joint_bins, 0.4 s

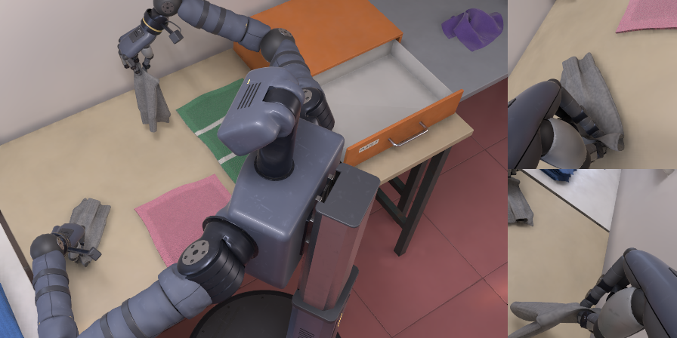R joints 62 53 -42 90 88 -80 -25, 578 -279 246, 0 0 -100, 60 80 0, 0, tips 15 28 124, 18 42 122, 6 45 63, -10 43 56, -22 42 51. L joints 52 52 -73 100 84 -48 -32, 491 166 26, 0 0 -100, -35 94 0, 0, tips 14 -29 124, 18 -43 123, 6 -45 63, -10 -43 56, -22 -42 51. Torso joints 699. Base. Camera -250 782 1615, 24 -54 -80, -89 -46 4

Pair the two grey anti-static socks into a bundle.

128 128 128 128 128 128 128 0 128 128 128 128 128 128 128 128 128 128 128 128 128 128 128 129 129 128 129 128 127 129 0 126 150 135 123 98 141 128 129 134 128 131 133 128 128 130 128 128 128 128
